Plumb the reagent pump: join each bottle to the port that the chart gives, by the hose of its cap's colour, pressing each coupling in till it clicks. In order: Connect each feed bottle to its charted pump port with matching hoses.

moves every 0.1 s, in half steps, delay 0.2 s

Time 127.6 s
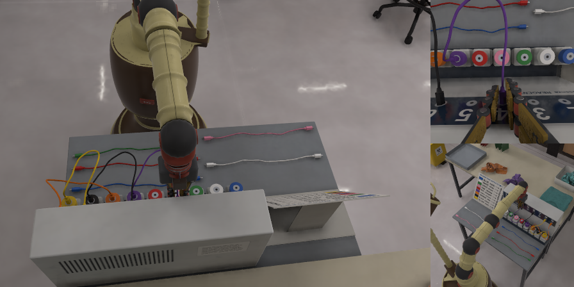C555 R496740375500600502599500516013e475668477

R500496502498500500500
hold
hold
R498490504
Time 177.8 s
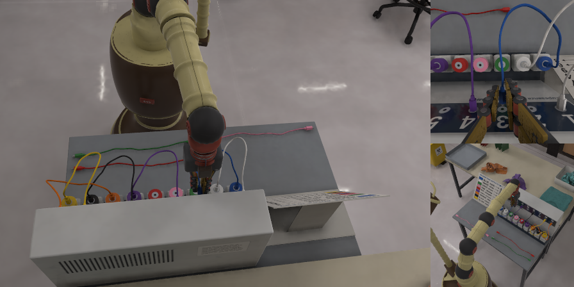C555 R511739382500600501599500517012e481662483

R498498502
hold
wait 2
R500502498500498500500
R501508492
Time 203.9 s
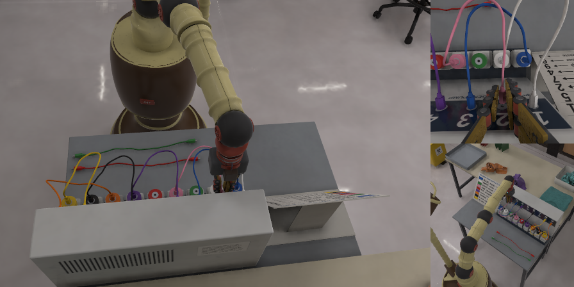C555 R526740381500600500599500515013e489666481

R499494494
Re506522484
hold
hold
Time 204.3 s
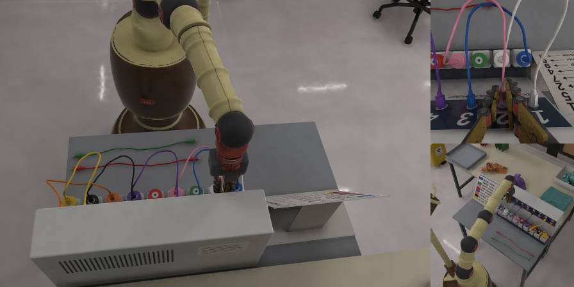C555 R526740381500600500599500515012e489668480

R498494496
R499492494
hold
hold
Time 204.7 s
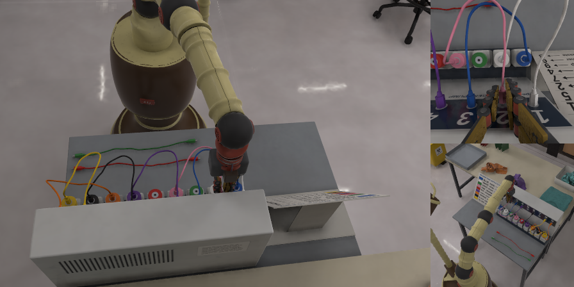C555 R526740381500600501599500515012e490668479

hold
R498492498502500500500
R498492498506498501500
R498492496
R499494494
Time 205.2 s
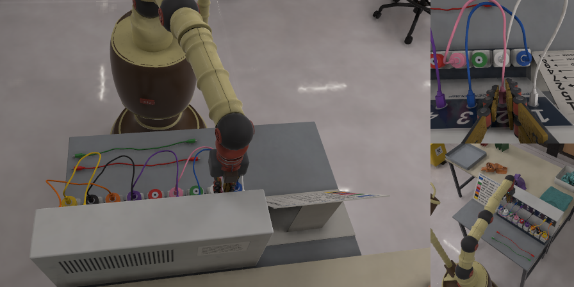C555 R526740380499600504599500516012e490670477

R499494490
R499494488
R501492486
R499492488
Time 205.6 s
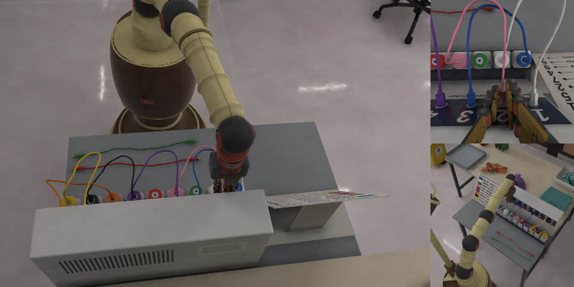C555 R526740380499600505599500516012e491672475

hold
hold
R500494496
R500496500496500498514
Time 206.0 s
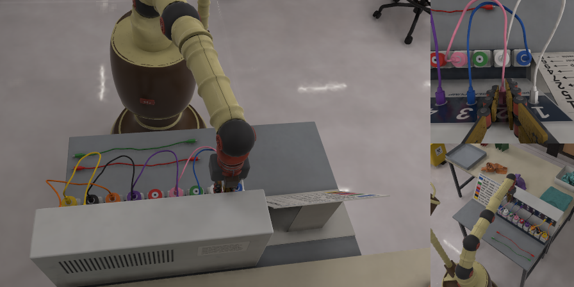C555 R526740379499600505599500516012e491672474

R500496502
hold
hold
hold
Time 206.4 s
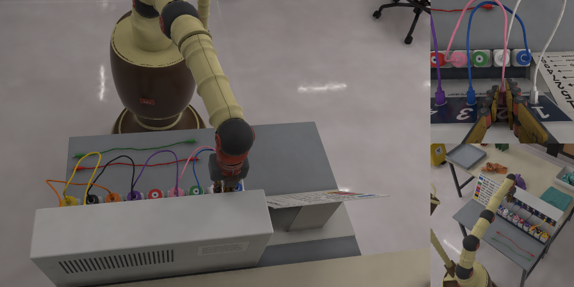C555 R526740379500600505599499516012e490671475

hold
hold
hold
R497490506
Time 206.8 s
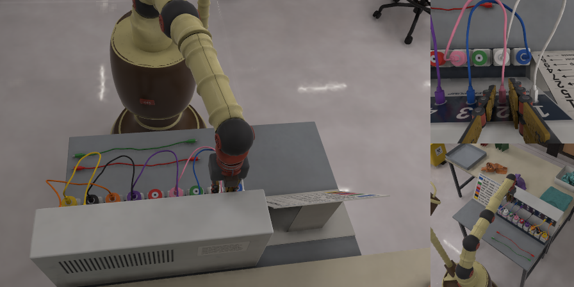C555 R527740379500600504599499516027e490671476

R495468512e505504492
R494440522500498500500e502488502
R488418543500490500500
R484414567498480500500
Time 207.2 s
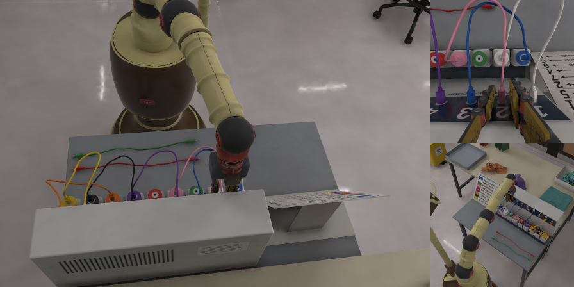C555 R526736380500600504599499517027e490668477

R478430584498470500500e481424569
R475452592500462500500
R475472598502452500500
R474486604502446500500
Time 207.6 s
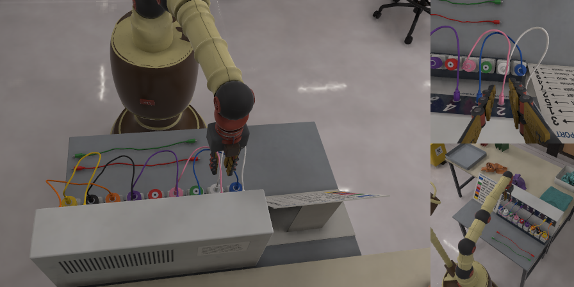C555 R522720397500600502593500537027e485650494

R472498608502440500500
R469508612500436500500
R470528608500432500500
R471548598502432500500
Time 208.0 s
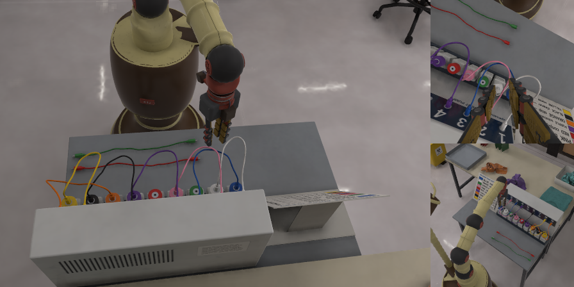C555 R517719416499600501573499568027e477639516

R475574576502434500500
R479594552502436500500
R485606533500440500500
R488610517500446500500
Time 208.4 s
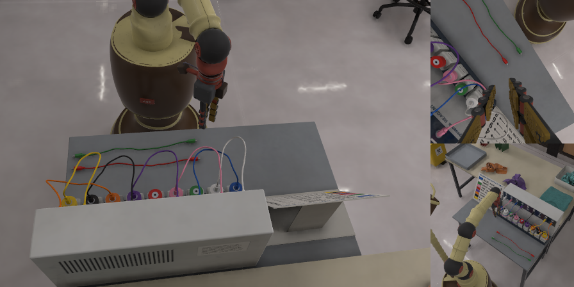C555 R512735436500600500525500597027e473638529

R489610509500454500500
R489610507500462500500
R493598505498476500500
R496580504
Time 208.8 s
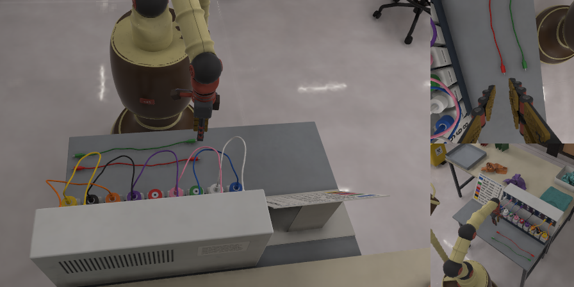C555 R509759438500600501490499599027e474644526

R498550504
hold
R498498502
hold
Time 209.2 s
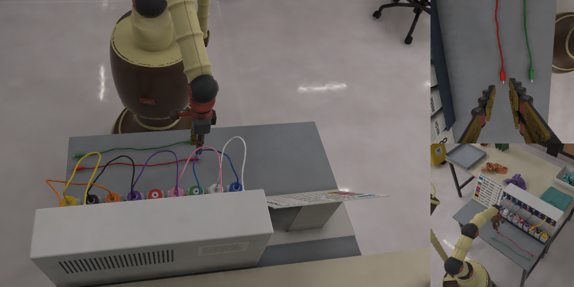C555 R509772439500600500486500599027e475648522

hold
R490514499500498500500
R476542498500494500500
R472560499502494500500
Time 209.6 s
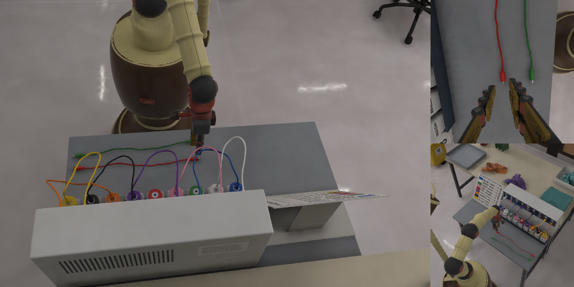C555 R508773439500600500485500599027e475648522

R478562500
R486550499
R492536501
R496518504
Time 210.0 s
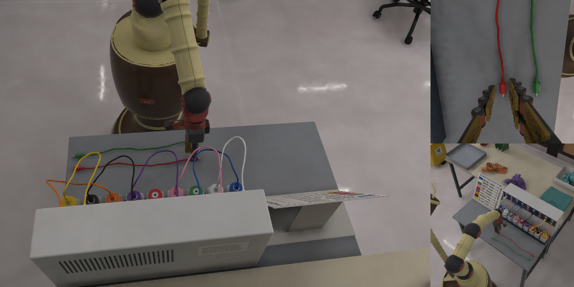C555 R504786438500600501483499599027e475654516

R498506504
R500498502
R500496500500498500473
Re507490487
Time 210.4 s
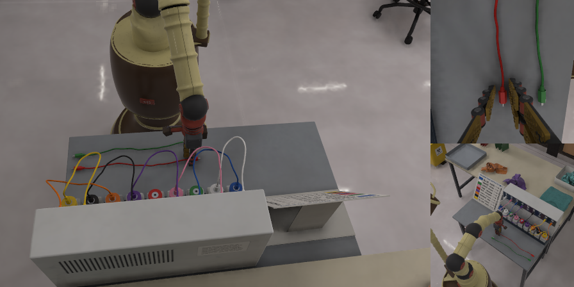C555 R503789438500600501483499599027e476655516

hold
hold
hold
hold
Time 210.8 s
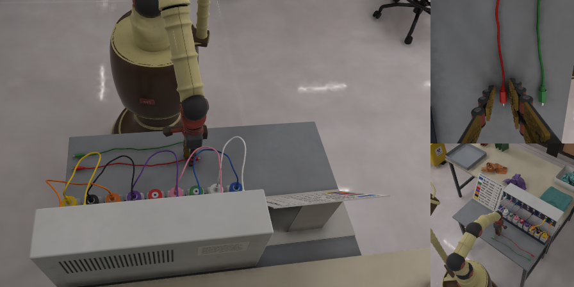C555 R504789438499600501482499598022e476654515

hold
hold
hold
hold
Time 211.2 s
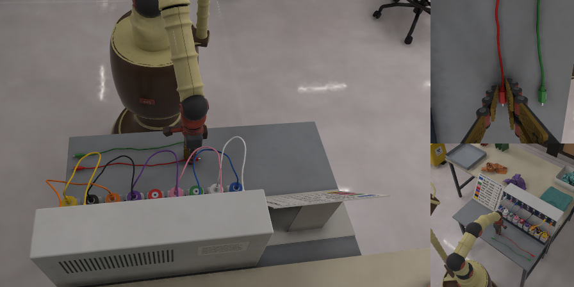C555 R504789438499600501482499598014e476654515

hold
hold
hold
hold
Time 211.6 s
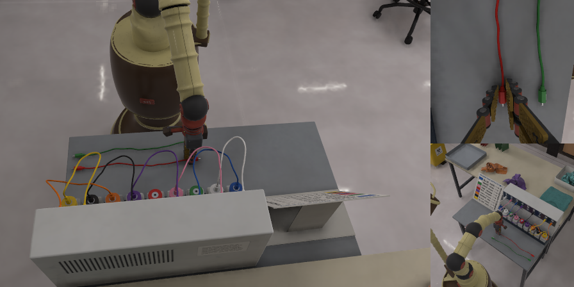C555 R504789438499600501482499598014e476654515

R500496504
hold
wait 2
R496466500
R494436499496498504500
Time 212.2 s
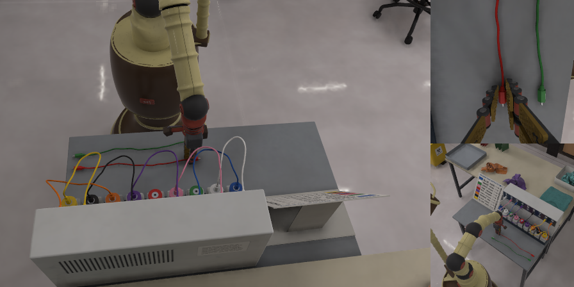C555 R504789438499600501482499598014e476654515

R490418495484490517500
R485424491473480532500
R483430484466474539500
R484440480466474541500
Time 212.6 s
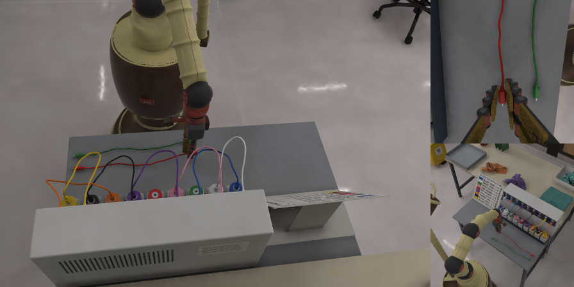C555 R502775437489599490474507596014e475647524

R482450478466474541500
R480456474464474541500
R479458472464472541500
R479462472464472541500
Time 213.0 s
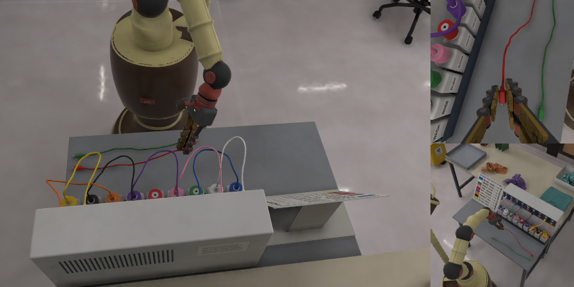C555 R497763431464583458449520584014e476646533

R479466470464474539500e507520513
R479470466462474539500
R480472462462472541500
R480476462462472541500
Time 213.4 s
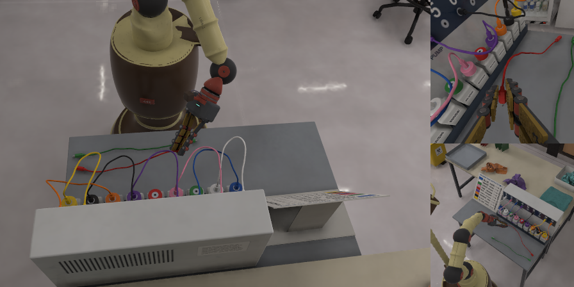C555 R493757425455561435430521568014e477650537

R480478460464472539500
R478480456464472541500
R477482450462472541500
R475486443464472539500
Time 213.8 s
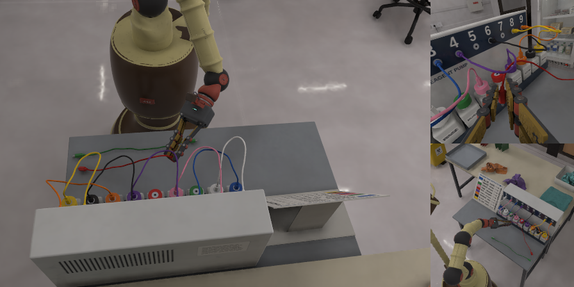C555 R488752414458523412411511545014e477659535

R471492427471478529500
R466494414480484520500
R468498419
R472500437498496504500
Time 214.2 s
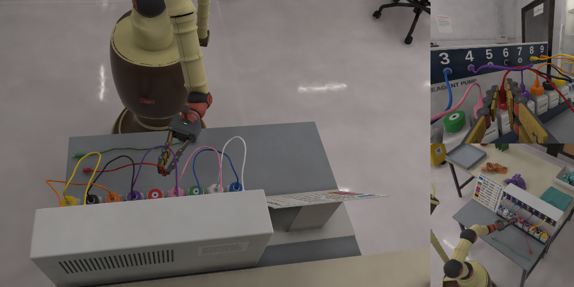C555 R482751397469500405405500531014e478667522

R483498466
hold
R498496502
hold
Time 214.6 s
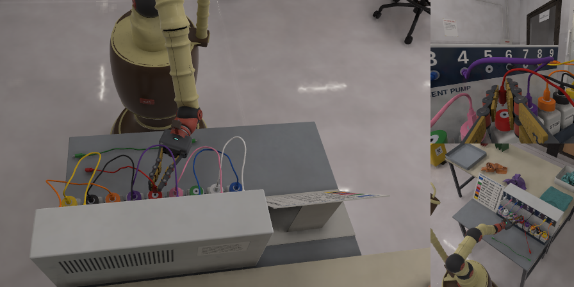C555 R479751390470499405405499530014e477669517

hold
hold
R498498502
R497508506502500502500
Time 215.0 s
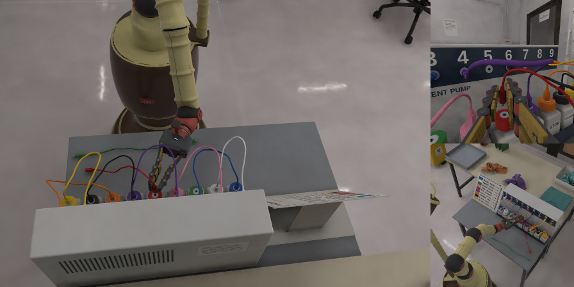C555 R479751390470499405405499530014e477669517

R497520508504500502500
R497520506
R498510502
R498504502
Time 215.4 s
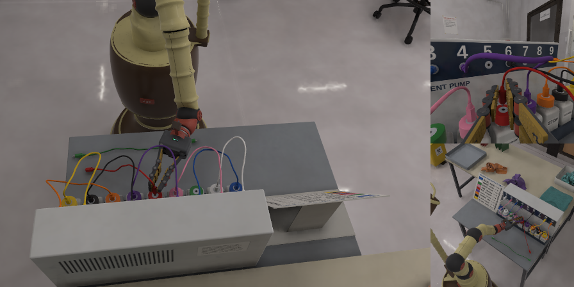C555 R479755391470500405405498530014e477671516

R498504502
R498506504
R498508504
hold
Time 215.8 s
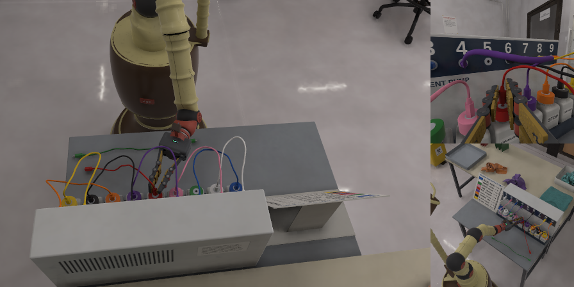C555 R479756391470500405405498530014e477672515

hold
hold
hold
R498510504
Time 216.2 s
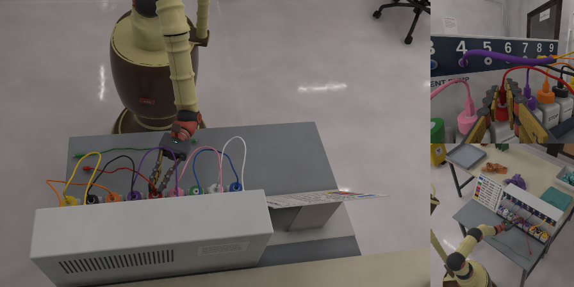C555 R479757391470500405405498530014e477672515

R498514504
R498518504
R497518506
R497520506
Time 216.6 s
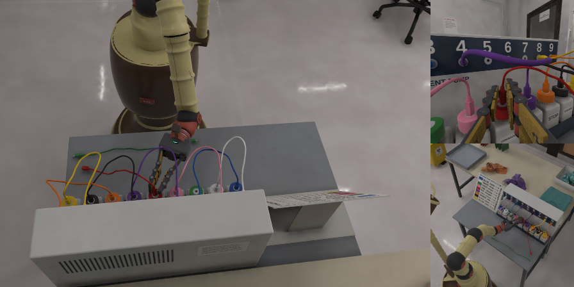C555 R479757391470499405405498531014e478673514

R497524506
hold
hold
hold
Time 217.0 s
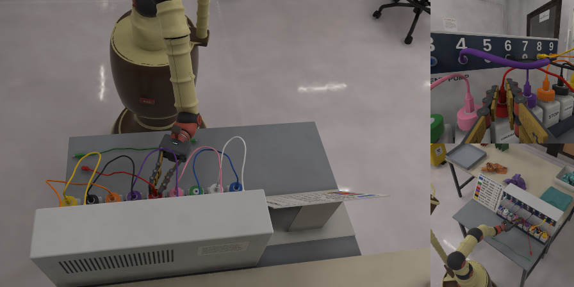C555 R479758391470498405405498530014e478674513

hold
R498508504
R500500502504500500513
R500498502
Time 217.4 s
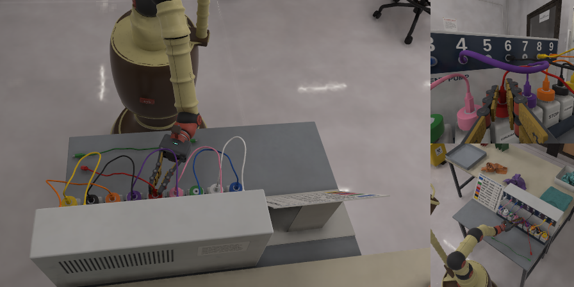C555 R479758391469499405405498531014e478674514

Re513470467
Re513470465
Re510480475
Re506488484
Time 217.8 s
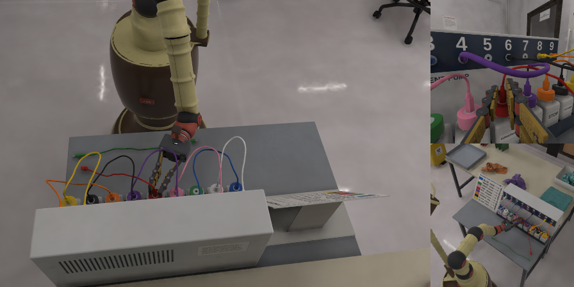C555 R479759391470500405405497530021e479671511

R499496508
R505494533
R512490563500500498500
R511484591497504494500
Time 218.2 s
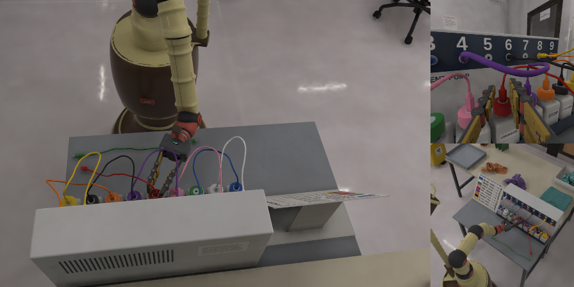C555 R480759395470500405405497530027e479670512

R504480607491514485500
R488478601483530470500
R476476584472544455500
R463478569467554451500
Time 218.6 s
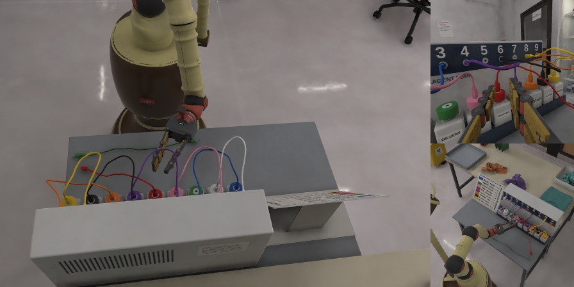C555 R481755414460498408409511540027e482665522

R458478558462556452500
R453478548460558456500
R452480540460560458500
R451480533460560460500
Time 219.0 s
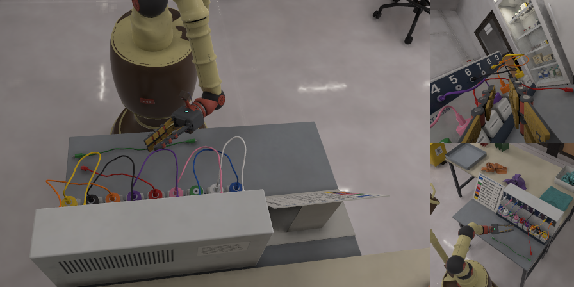C555 R471750428423497436445556563027e487667523

R451480529459562462500
R451482527459564464500
R453484526459564466500
R454488524461564468500
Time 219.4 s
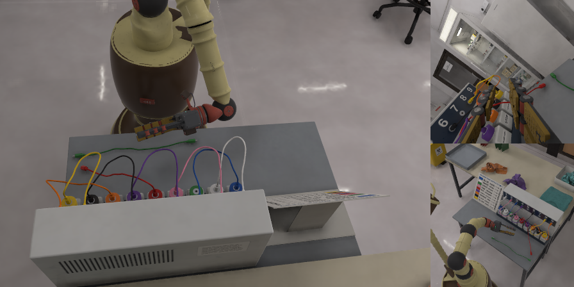C555 R463747433405505470486580558027e488669517

R456488522461564470500
R456490520461566470500
R458492518461566470500
R458494516460566472500
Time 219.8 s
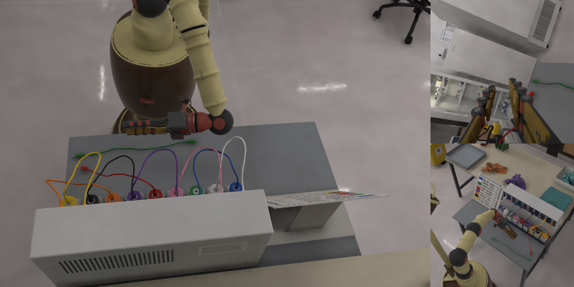C555 R453745438405528517531592524027e484670508

R458494516462566472500
R460494514462566472500
R461496512460566472500
R461498510460564472500
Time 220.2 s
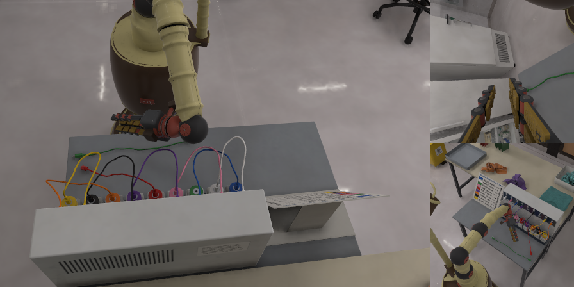C555 R446745440426550545548586483027e474667503

R461498510460564472500
R463500509460564474500
R461502506460562474500
R461502504458562474500
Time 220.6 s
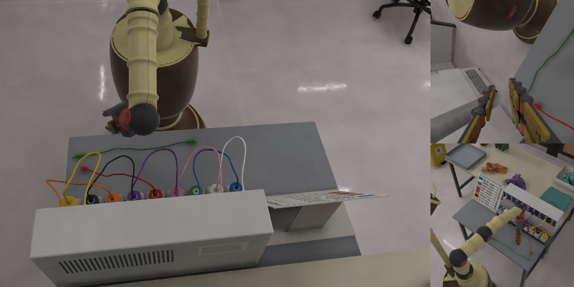C555 R437746442468579552541561432027e461662506

R461502504458564474500
R460502502458564476500
R458504500456562478500
R456506498456562480500
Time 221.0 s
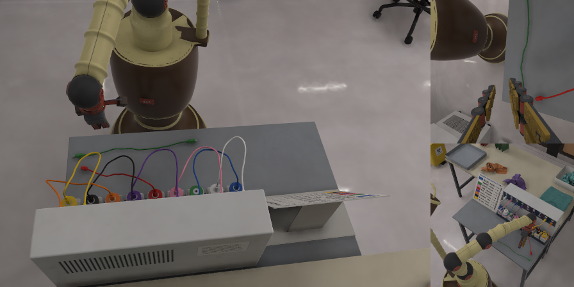C555 R429747442505595531509530405027e450657518

R454508500456562482500
R452510497455564484500
R448512495457564486500
R442520492459562488500
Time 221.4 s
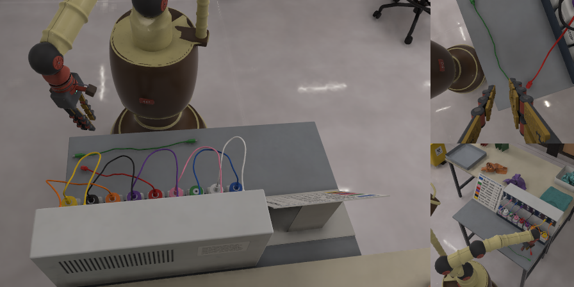C555 R419749441524597491465500407027e447655536

R439530490463556490500
R451546487478534494500
R469552483492512499500
R487538487
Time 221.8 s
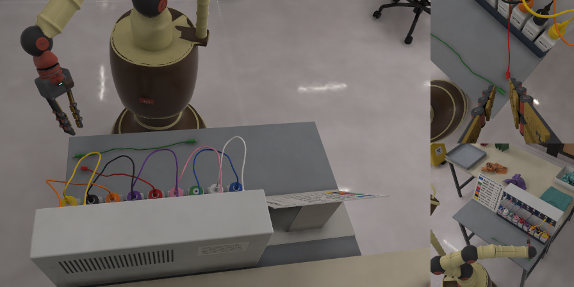C555 R408755439523590464436486425027e447655544

hold
hold
Re481438470
hold
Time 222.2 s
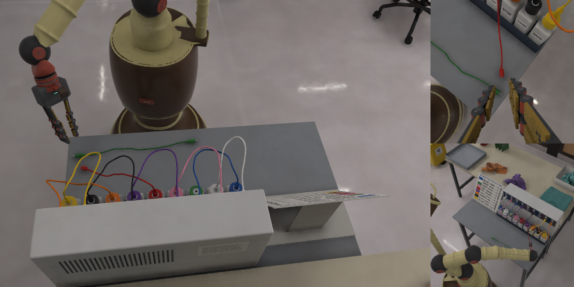C555 R406760437522590463435485425027e446656542

hold
R502500500
hold
hold
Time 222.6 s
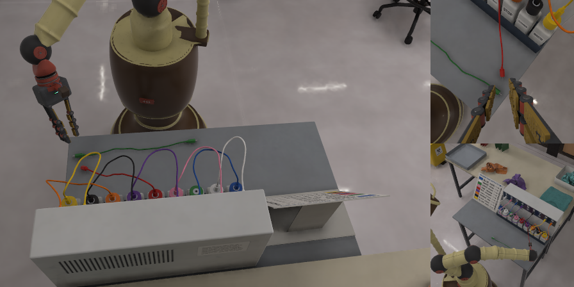C555 R406761437522590463436485425027e446656542

hold
R507520485501494492500
R511544469504488482500
R514558463504486476500
R513554465502486476500
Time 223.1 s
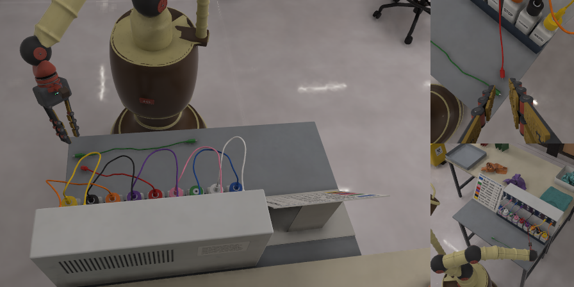C555 R407763435526590464437488423027e441658535

R519550472502486480500
R523552474502490484500
R524550476499496490500
R524546480
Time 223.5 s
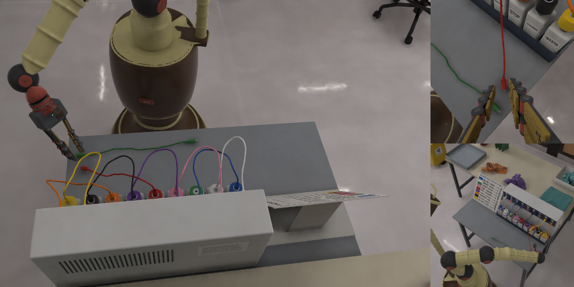C555 R411777426545585471445501416027e432667522

R520532484
R515524491
R508512497
R504502500
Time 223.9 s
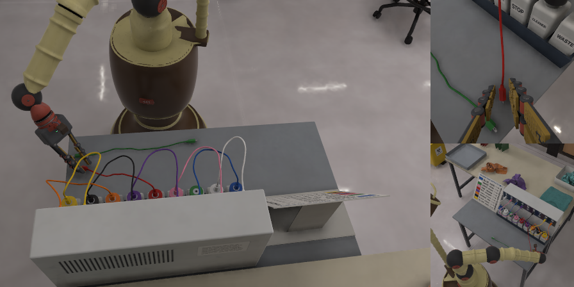C555 R415786423547584471446501416027e431671517

hold
R502498502500500500473
hold
R502496500
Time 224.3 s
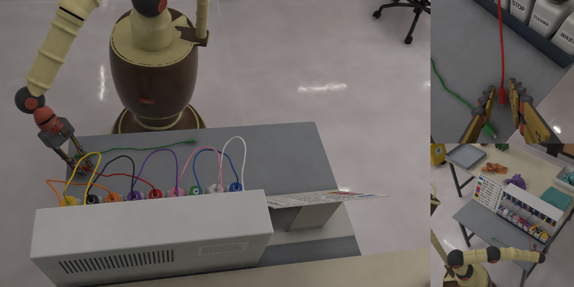C555 R415787422547584471445501416027e431672517

hold
hold
hold
hold
